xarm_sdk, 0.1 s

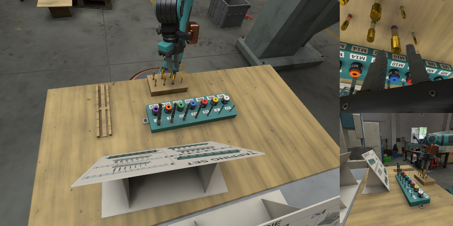R 270 -113 127, 24 9 -97, -34 94 0, 29. Camera 751 -438 627, -46 33 -83, 45 89 11
arm.set_servo_cartesian([269.7, -113.3, 127.4, -180.0, 15.0, -159.9])
arm.set_gripper_position(223)

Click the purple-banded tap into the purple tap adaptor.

arm.set_servo_cartesian([275.1, -111.8, 121.9, -179.9, 15.0, -159.9])
